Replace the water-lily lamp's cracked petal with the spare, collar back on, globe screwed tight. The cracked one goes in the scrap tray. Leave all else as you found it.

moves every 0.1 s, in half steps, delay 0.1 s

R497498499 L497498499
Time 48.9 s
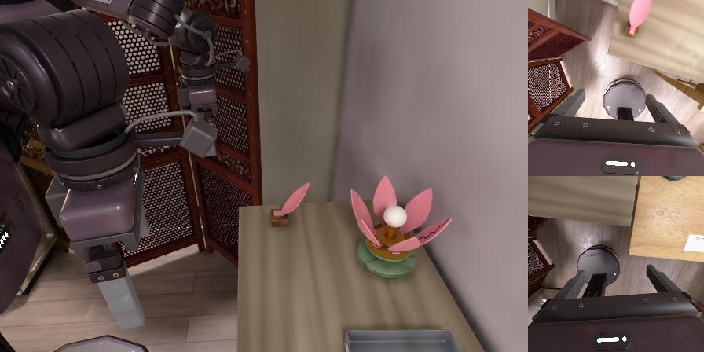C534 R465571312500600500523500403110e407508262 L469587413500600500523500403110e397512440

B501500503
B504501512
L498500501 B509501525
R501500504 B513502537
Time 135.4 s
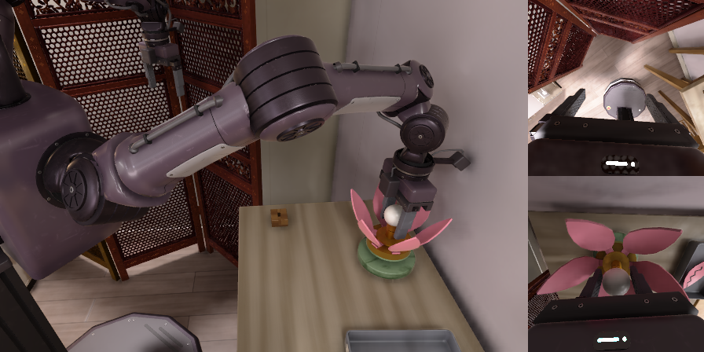C534 R563620379493600498526500403050e505532339 L430587489500600500580500440110e357512464

R498496497502392499500
R498496497499392498500e492484517
R499498498499394498500e501500504
R500498500500394500500e502502499
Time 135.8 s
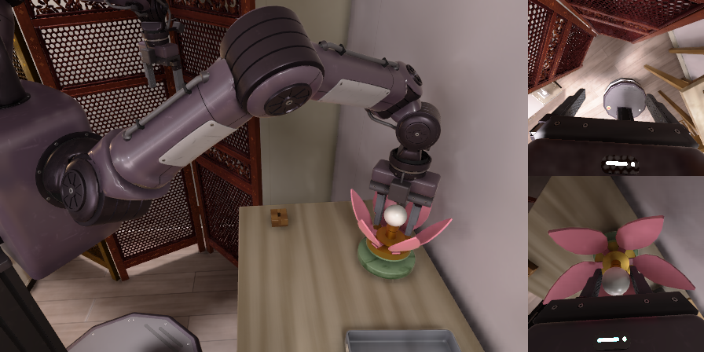C534 R563620378497600494589499455050e502526343 L430587489500600500580500440110e357512464

R500498500500392500500e498498497
R500498500500392500500e498498494
R497498499500392500500e499500491
R498496501500392500500e494496492
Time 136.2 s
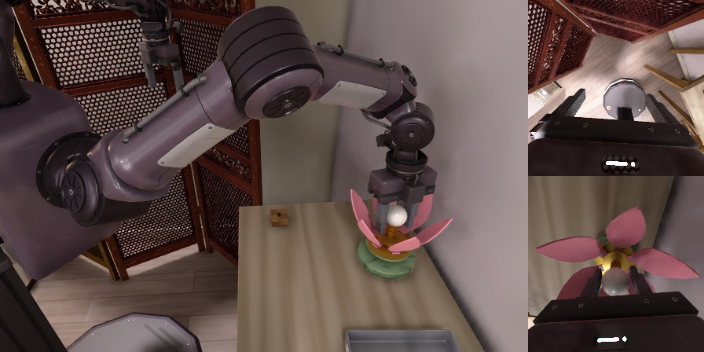C534 R563620378502600494594500535050e501526341 L430587488500600500580500440110e357512464

R497498499499392498500e494496492
R498498501499392498500e494496492
R498498501500392500500e496498491
R498496501500392500500e496496493
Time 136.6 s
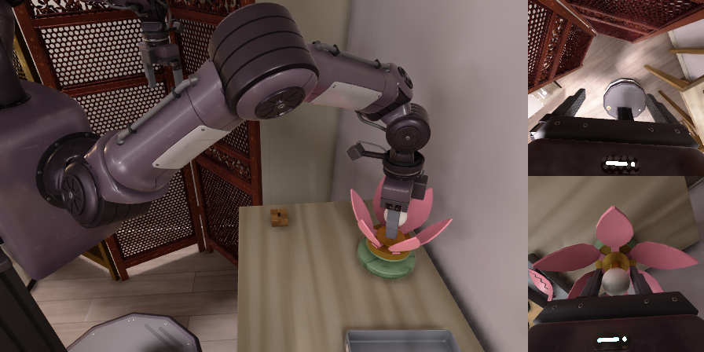C534 R564620379507600497537500593050e499525338 L430587488500600500580500440110e357512464

R497498502500392500500e498498494
R497498499500392500500
R497498499500392500500e499500498
R497496502500394500500
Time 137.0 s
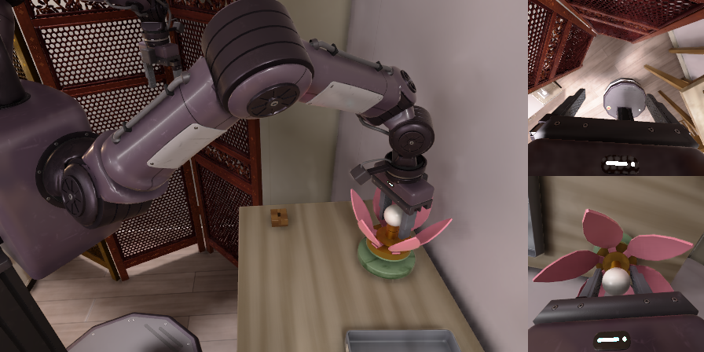C534 R564620379506600503456500590050e498523336 L430587488500600500580500440110e357512464

R496498501500394500500e502502503
R496498501499392498500e504502507
R496498501500392500500e503500512
R494498499500392500500e506504516
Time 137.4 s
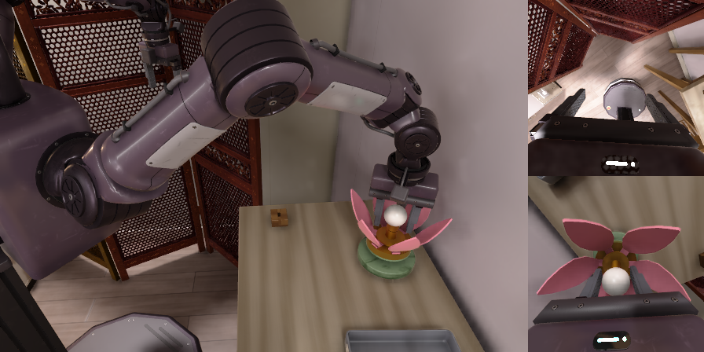C534 R563620379502600506404500528050e498523336 L430587488500600500580500440110e357512464

R496498501500392500500e507506514
R496498498500392500500
R496496498500396500500
R494496499500414500500
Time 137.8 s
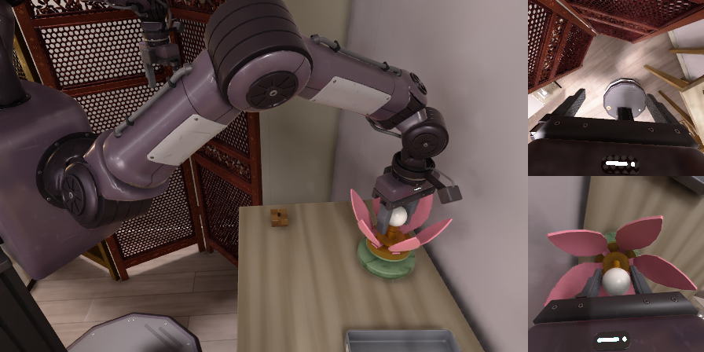C534 R563620379496600506415500448050e498523340 L430587488500600500580500440110e357512464

R496498501500436500486
R496498498500466500500
hold
hold
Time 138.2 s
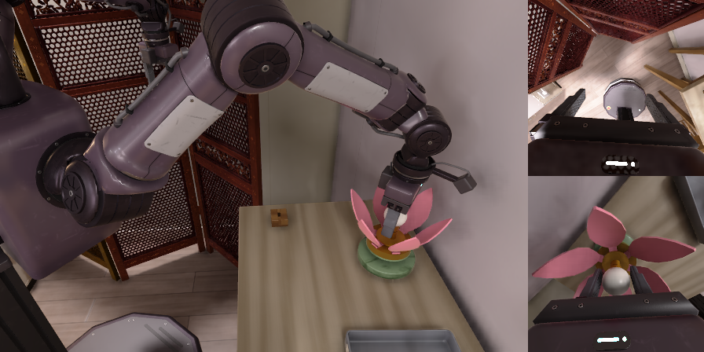C534 R563620379494600504442500419050e496520346 L430587489500600500580500440110e357512464

R497498499
hold
R497498499500508500500e508508494
R497500499500546500495
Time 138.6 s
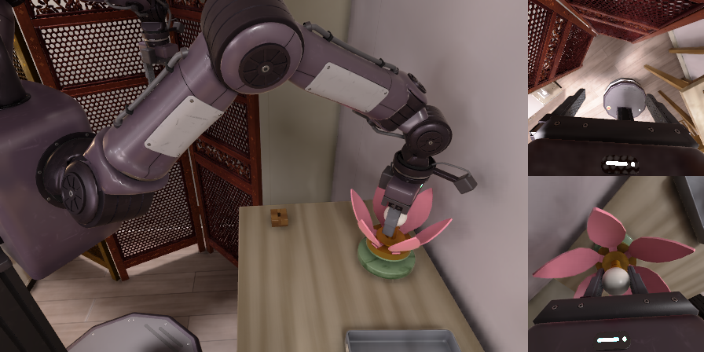C534 R563620379494600504441500419041e496520346 L430587488500600500580500440110e357512464

R498502501502588499500
R500502500500606500500
R500504500500608500500
R500504500500608500500
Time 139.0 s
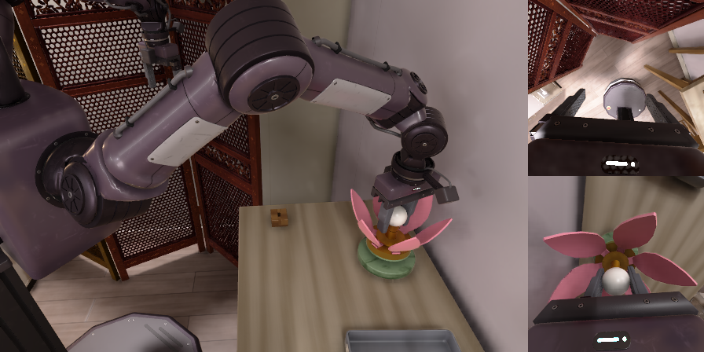C534 R563620379498600507404500472041e499523339 L430587488500600500580500440110e357512464

R500504500500608500500
R499504498500610500500
R499504498500610500500
R499504498500608500500
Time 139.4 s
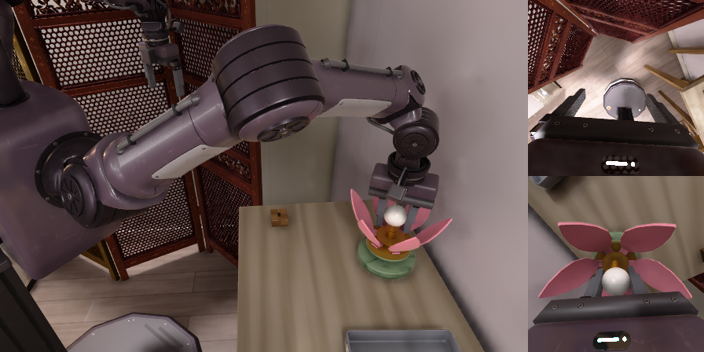C534 R563620379504600506415500552041e501528332 L430587488500600500580500440110e357512464

R499504498500608500500
R499504498500610500500
R498504497500610500500
R498504497500608500500e509510513
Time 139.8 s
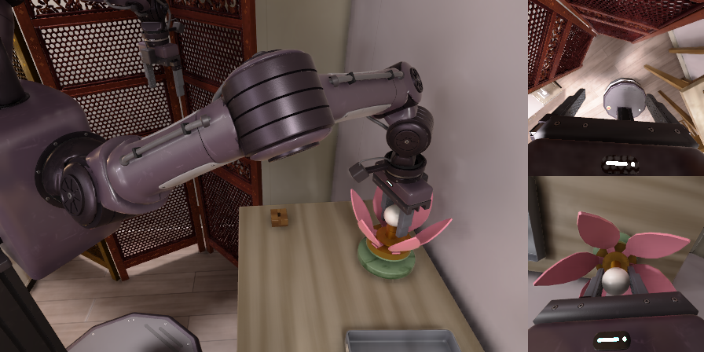C534 R564620379507600501481500598041e503533330 L430587488500600500580500440110e357512464

R498504497500608500500e504496524
R498504497500610500500
R496504498500608500500e504494528
R496504498500608500500e501488533
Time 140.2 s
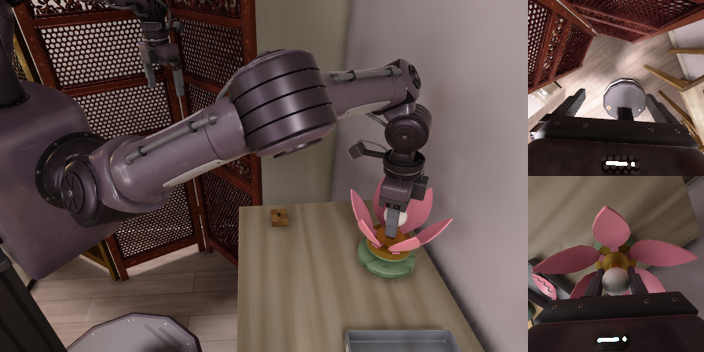C534 R564620379506600496560500580041e504534332 L430587489500600500580500440110e357512464

R496504498500610500500e504496528
R496504498500610500500e507500524
R496504498500608500500e507502522
R496504498500608500500e506504520
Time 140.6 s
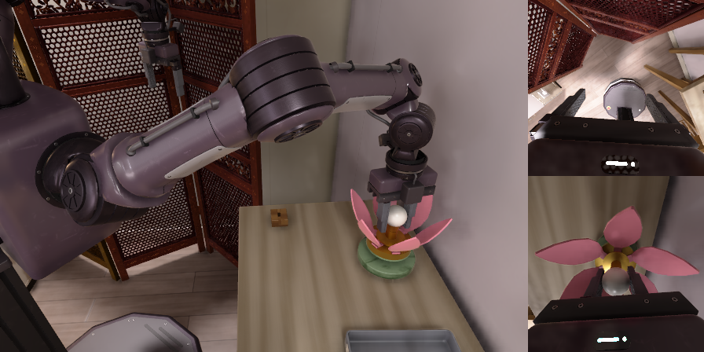C534 R563620378501600493600500509041e504532337 L430587488500600500580500440110e357512464

R496504501500610500500e504502517
R496504501500610500500e505506511
R496504501500608500500e506508506
R496504501500608500500e504506502
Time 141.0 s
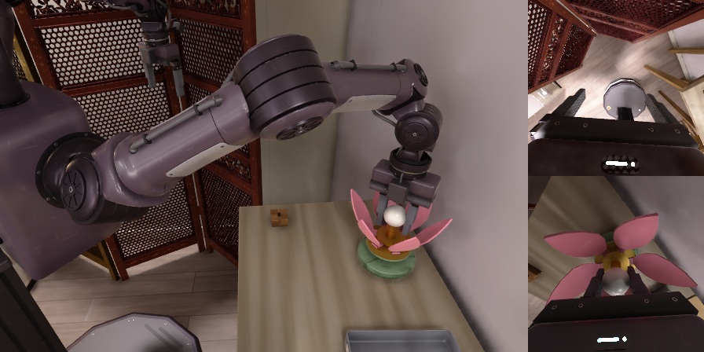C534 R563620379496600495574500432041e505532340 L430587488500600500580500440110e357512464

R496504501500608500500e505508497
R497504499500610500500e503510491
R498502501500606500500
R498500501500586500500
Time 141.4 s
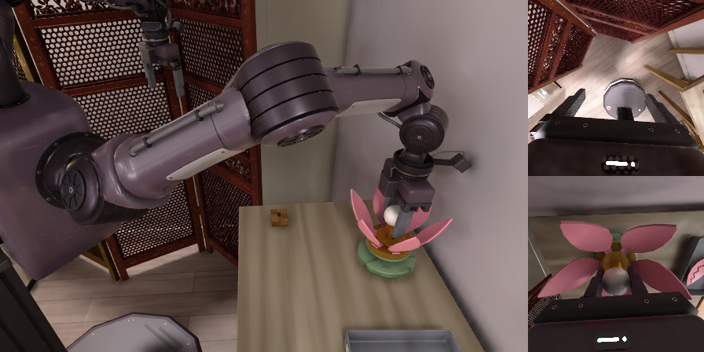C534 R563620379493600500500500400041e505533338 L430587488500600500580500440110e357512464

R497500499500564500510
R497498499500536500509
hold
hold
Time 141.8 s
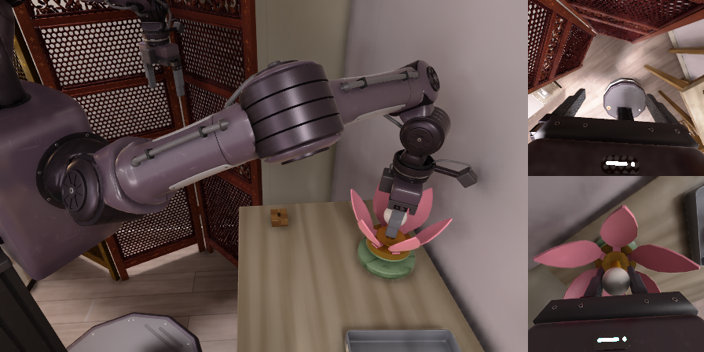C534 R563620379494600502461500408043e506537334 L430587488500600500580500440110e357512464

hold
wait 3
R497498499502454499500
R496498498502408499500
R496498498499394498500
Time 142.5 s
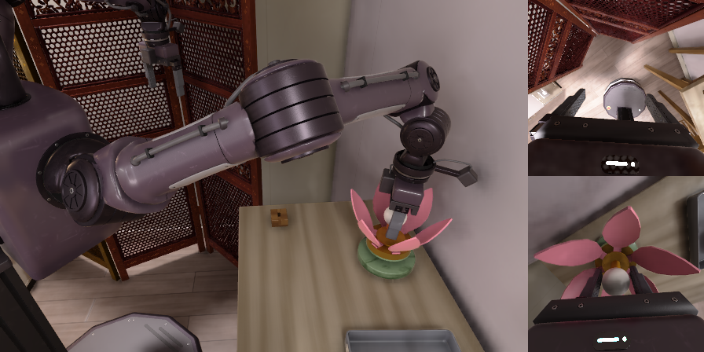C534 R563620379493600502475500403050e506536335 L430587488500600500580500440110e357512464

R498498497499392498500e489470538
R498498497500392500500
R499496498500394500500
R499498498500394500500
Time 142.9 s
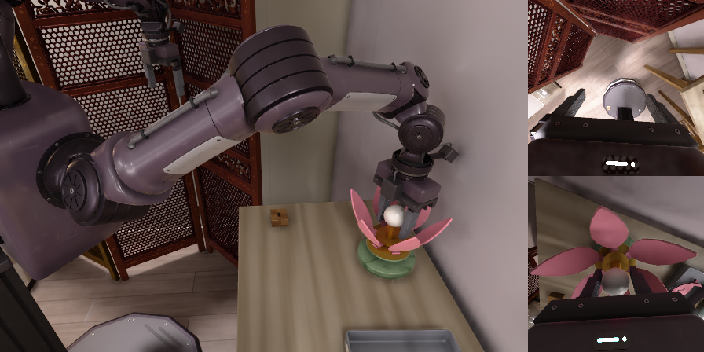C534 R563620379495600497555500416050e503529341 L430587489500600500580500440110e357512464

R499498498499392498500e493488512
R499498498499392498500e500498500
R499498498500392500500e501502494
R499498498500392500500e499502491
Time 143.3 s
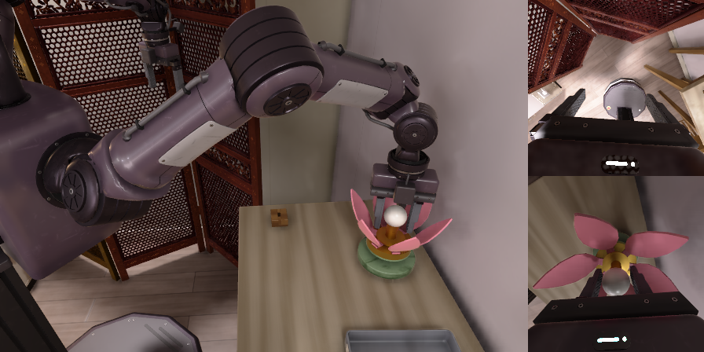C534 R563620378499600493599500484050e501526343 L430587489500600500580500440110e357512464

R498498501500392500500e497498492
R498496501500392500500e498498489
R498498501499392498500
R498498501499394498500e495498489
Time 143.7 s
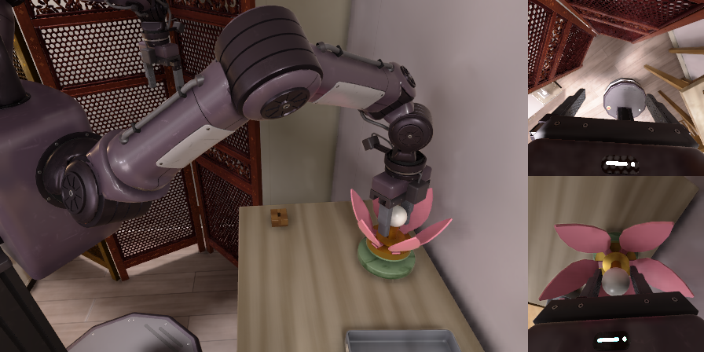C534 R563620378504600495578500562050e501526339 L430587488500600500580500440110e357512464

R498496501500392500500
R498498501500392500500e496500491
R497498502500392500500
R496498501500392500500e496496498
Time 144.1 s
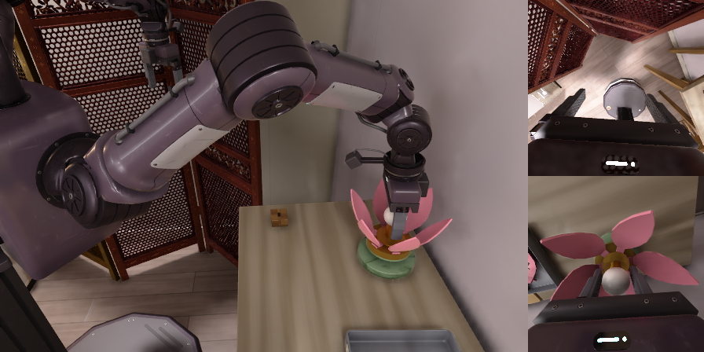C534 R564620379507600499506500600050e499525337 L430587488500600500580500440110e357512464

R497496499500392500500e499498498
R496498501500392500500e502502499
R497498502502392499500e501500504
R497498499500394500500e503500508
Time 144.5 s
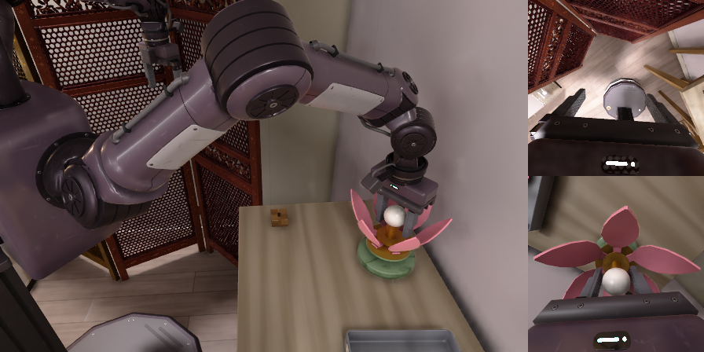C534 R563620379505600505430500572050e498524336 L430587488500600500580500440110e357512464

R496496501499392498500e507502510
R496498501500392500500e506504513
R494498499500392500500e506502520
R494498499500392500500e504498524
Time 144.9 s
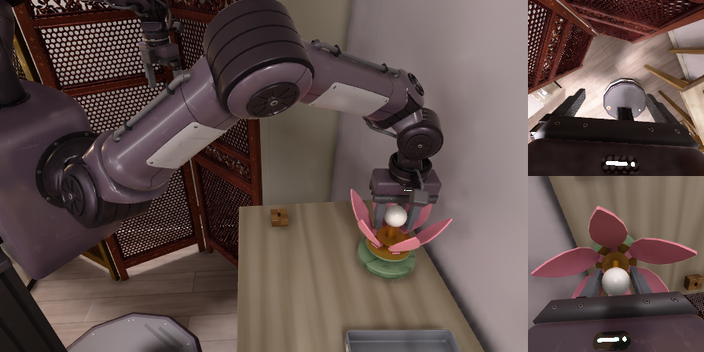C534 R563620379500600507400500497050e498524337 L430587488500600500580500440110e357512464

R496498501500396500500
R496498498500414500500
R496496498500436500487
R496498498500464500500
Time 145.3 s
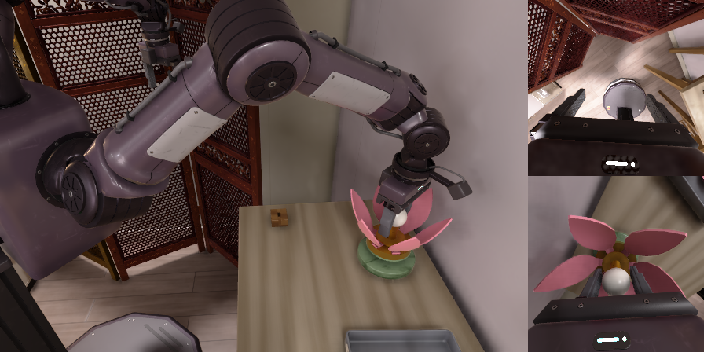C534 R563620379495600505430500428050e498521343 L430587489500600500580500440110e357512464

hold
hold
hold
hold
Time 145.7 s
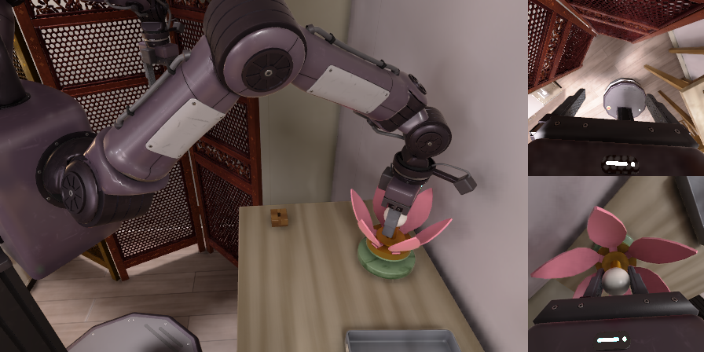C534 R563621379494600504443500418042e497521345 L430587488500600500580500440110e357512464

R497498499500508500500
R497498499500546500494
R500500500500588500500
R500502500500606500500e516528458
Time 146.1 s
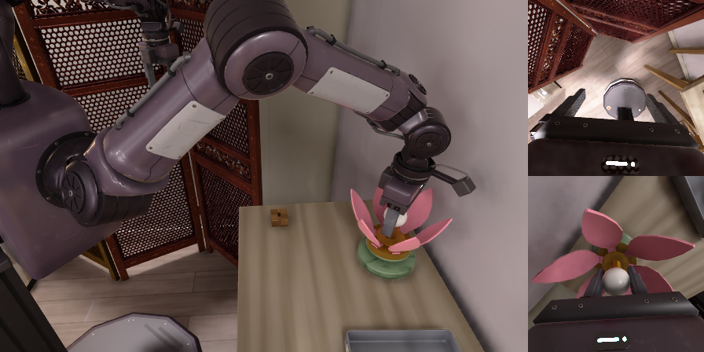C534 R563621379495600505430500428041e498521343 L430587489500600500580500440110e357512464

R500502500500608500500
R500502500502608499500
R499502498502608499500
R499502498500608500500
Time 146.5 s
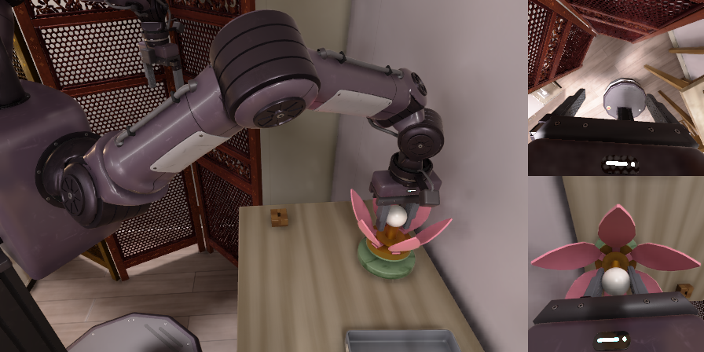C534 R563621379500600507400500502041e500527334 L430587488500600500580500440110e357512464

R499502498500608500500
R499502498500608500500
R499502498500608500500
R498502497500608500500
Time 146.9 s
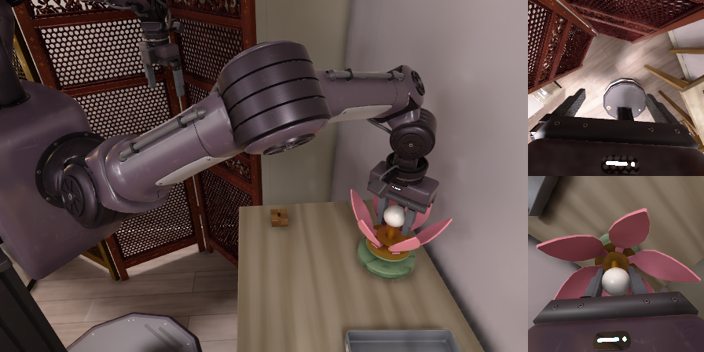C534 R564621379505600505434500575041e502532330 L430587488500600500580500440110e357512464

R498502497500608500500
R498502497500608500500e508506516
R498502497500610500500e504494524
R496502498500610500500e503492527
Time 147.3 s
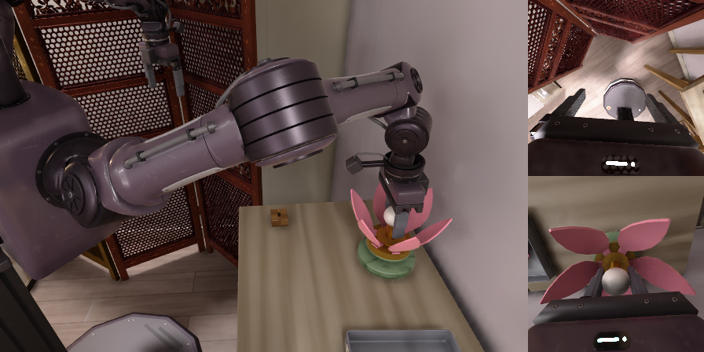C534 R564621379507600499511500599041e504534330 L430587488500600500580500440110e357512464

R496502498500608500500e504492531
R496502498500608500500e503494529
R496502498500608500500e507500524
R496502498500608500500e506500523
